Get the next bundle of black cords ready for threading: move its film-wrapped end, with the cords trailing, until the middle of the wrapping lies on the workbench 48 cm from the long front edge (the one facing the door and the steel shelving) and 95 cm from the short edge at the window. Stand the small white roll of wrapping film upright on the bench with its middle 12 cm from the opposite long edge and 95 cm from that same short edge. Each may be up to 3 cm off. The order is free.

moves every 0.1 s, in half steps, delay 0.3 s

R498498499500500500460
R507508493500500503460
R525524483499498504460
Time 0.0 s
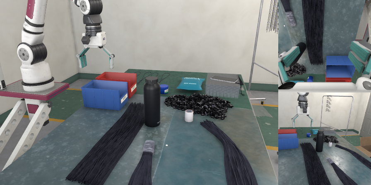C521 R454561488501600500405501530120e392464540

R543544472500496507474
R557560462500496510500
R566572456497496510500
R568576453497494508500
R570580452496494505500
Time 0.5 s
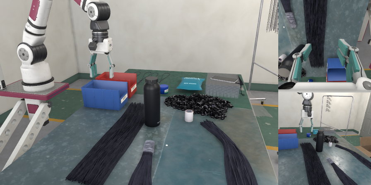C521 R463571483495600500404495528070e405472534

R567580452495494504500
R567580455495494504500
R568580453494494501500
R571584453492492497500
R567582455492492494500
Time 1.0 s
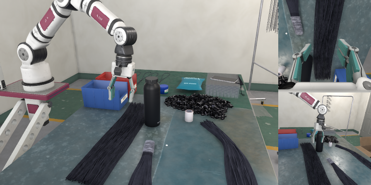C521 R482593470488599497403489523070e428496522

R563578457492492494500
R559576459492492494500
R552564466491494491500
R539548474491496491500
R523526485495496494500
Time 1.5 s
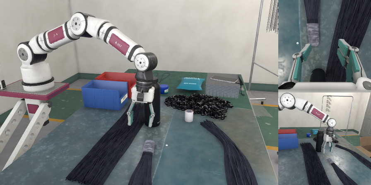C521 R501617458490599491402492517070e440526513

R507506493
hold
R500496500
hold
hold
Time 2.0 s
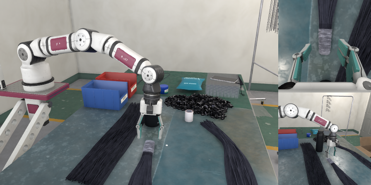C521 R506624455494599487401496515070e442535511

R497512498501502498500
R495538494506506499500
R494550491506506499500
R494546491
R496534495501500498500
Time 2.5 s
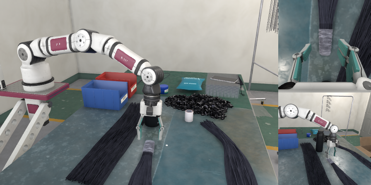C521 R506628454494599489401496517070e442539509

R497524498
R497512498
hold
hold
R496500499500500500460
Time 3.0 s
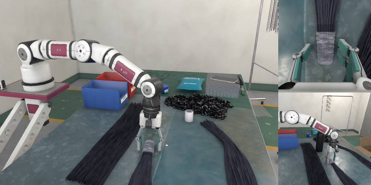C521 R506637453495599490402497517070e441547507

R496500499500500500460
R496500499499500502460
R493504500500502503460
R494504501500502503490
R494504501500500503490
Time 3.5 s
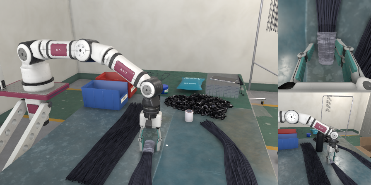C521 R506637453496599490402498517039e441546507

R494504501500500503490
hold
hold
hold
R494502501
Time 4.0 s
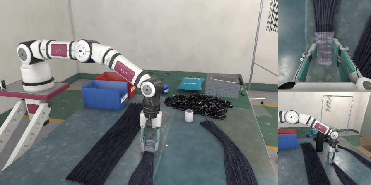C521 R506637453495599490402497518038e441547507

R493490503
R493476503
R496466505
R499466509
R498478506
hold
R497498500
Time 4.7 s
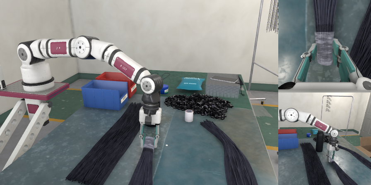C521 R506632454494599490402496518038e441541508

hold
hold
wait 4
R498494520500496500500
R496496544500494500500
R496500556498492499500
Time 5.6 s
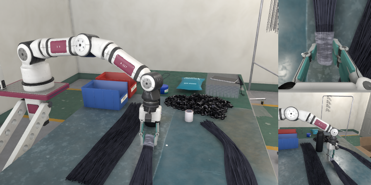C521 R506631454494599490402496518038e441541508

R496508556500492500500
R497514545500494500500
R496520529501496498500
R497518515
R499514509
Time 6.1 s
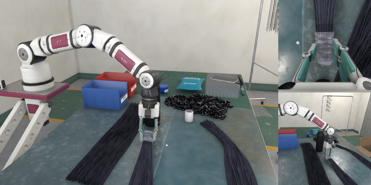C521 R505633466495599490401496512038e443530516

hold
R499498502
hold
hold
hold
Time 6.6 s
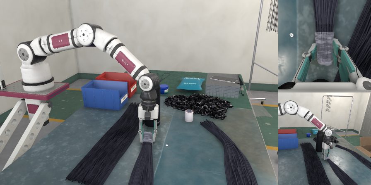C521 R505637470496599490401497511038e444531517

hold
R497498500500500500533
hold
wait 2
R498496499
hold
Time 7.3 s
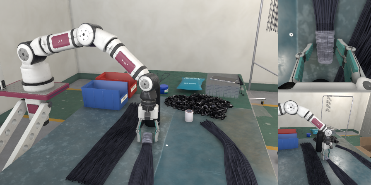C521 R505637470496599490401497511072e444531517

R501482498
R507456497503500500500
R524428495502500494500
R544408490499500487500
R563402489496500482500
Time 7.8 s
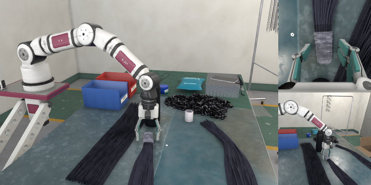C521 R506633470496599491401497511072e443529517

R580402489492498477500
R591410497489494475500
R599416507483492473500
R601430524476490475500
R603440545469486478500
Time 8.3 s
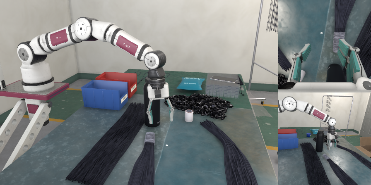C521 R524608467514598485402515508072e442524518

R595458564466482483500
R585478584462480487500
R568508596457476494500
R547534603456472500500e524516621
R524556604455470504500
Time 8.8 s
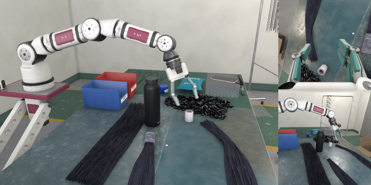C521 R551595482534586463406532487072e448527534

R502572600457468508500
R486578591460468511500
R477576582462468512500
R476562567469472509500
R480550552478478506500
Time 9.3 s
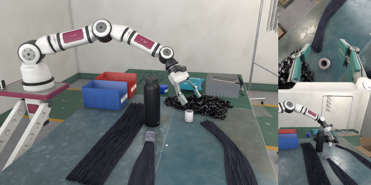C521 R556611509544570444414515451072e452533567

R487526528488486503500
R493510513
hold
hold
hold
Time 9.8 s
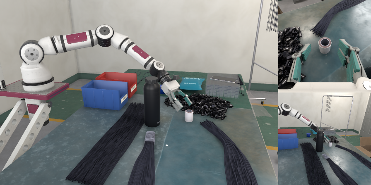C521 R553623521551561440424500435072e450541584

hold
hold
R497494498
hold
R497494498
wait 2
R509512484494488495500
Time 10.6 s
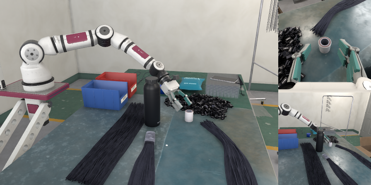C521 R552623521551562440424501435072e450540584

R521526471490478493500
R523532468492482494500
R525526469495488494500
R522520476
R516512482
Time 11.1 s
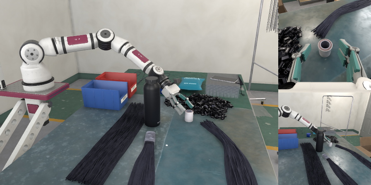C521 R556628516560557443431500428072e451548583

R507504490
hold
hold
hold
hold
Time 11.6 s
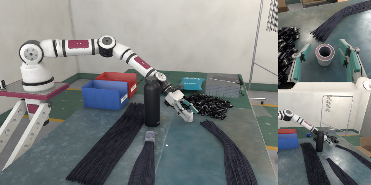C521 R560632512562555444433500426072e452554578

hold
R499496502
hold
R499496502
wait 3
R498496499500500500460
R498496499500500500460
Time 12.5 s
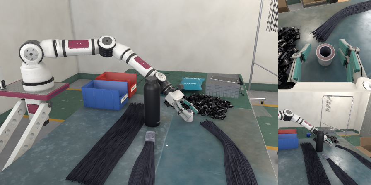C521 R560632512562555444433500426072e452554578

R498494499500500500460
R498494499500500500460
R498496499500500500490
R497496500500500500490
R493488503500500500490
R491474506
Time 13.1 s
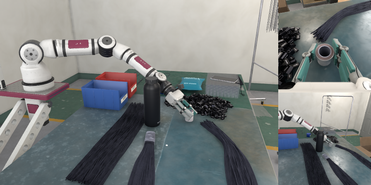C521 R560632512562555444433500426038e452554578

R485468511
R478470516
R481476516
hold
hold
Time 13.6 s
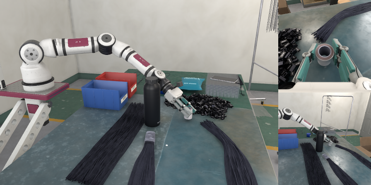C521 R558627514562555444433500426038e451548583

hold
hold
R474488516500508500500
R448478534502518501500
R424468554502528501500
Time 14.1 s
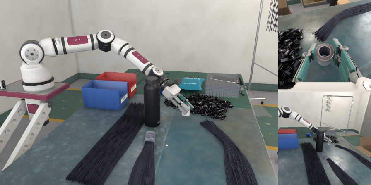C521 R557625516562555444433500426038e450547584

R405464560503534502500
R389460558503538502500e450454587
R380458547500540503500e445456579
R372460533500542503500e445454566
R367460513502544501500
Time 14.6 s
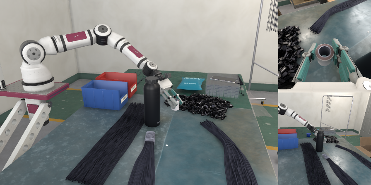C521 R538619527548557434419501442038e440537604

R365464492502544501500
R367468473500544503500
R372474459502544501500
R370478448502546501500
R373486443500546503500e498476489
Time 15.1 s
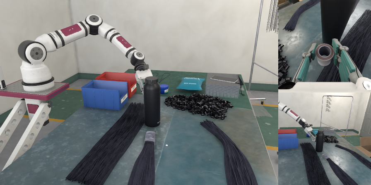C521 R504610531520558421403500476038e428524617

R373494440500546503500e506486485
R376504440500544503500e515496479
R379512439499542502500e523508475
R377522441498542503500
R381530446496540505500
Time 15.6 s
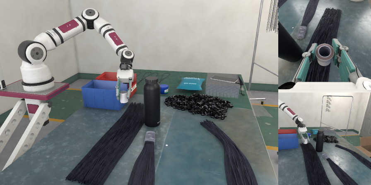C521 R470607517486559421401499517038e428518614

R380538448495540504500
R382544452495540504500
R396548459496536502500
R411552466497532500500e540552455
R436550476498524499500e532546459
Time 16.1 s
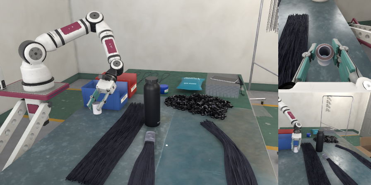C521 R437616501455556430415498553038e438526604

R462542485500516497500e523532465
R480532493501512496500
R490522497
R494510498501502498500
hold
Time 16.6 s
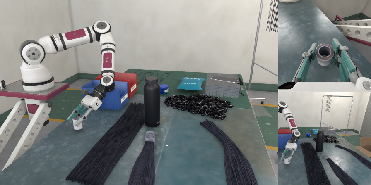C521 R419630494440554441430500572038e446537593

hold
hold
R498502499500500500533
hold
hold
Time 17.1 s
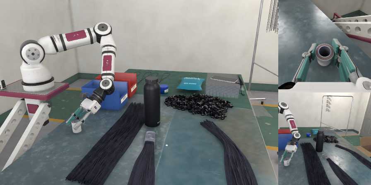C521 R418632494439555443432500573038e446538592

hold
hold
hold
R503484502
R509466509
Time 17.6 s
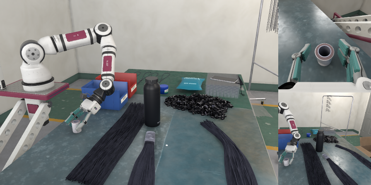C521 R418632494439555443432500573072e447538592

R512446514
R517428517
R517420517
R515420516e471446523
R515428513e474458518
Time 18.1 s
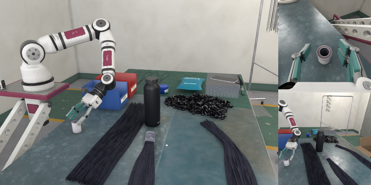C521 R421621496439555443432500573072e443529595

R510446510e479468515
R504464505
hold
R498496499
hold
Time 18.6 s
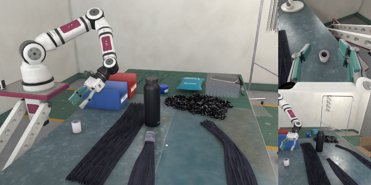C521 R425605500439555443432500573072e436517599

hold
hold
hold
hold
hold
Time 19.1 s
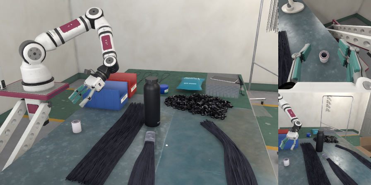C521 R425605500439555443432500573072e436517599

hold
hold
hold
R498498499
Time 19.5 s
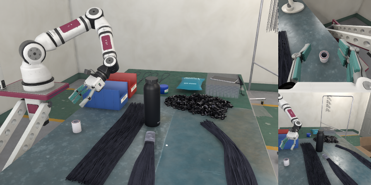C521 R425605500439555443432500573072e436517599

done
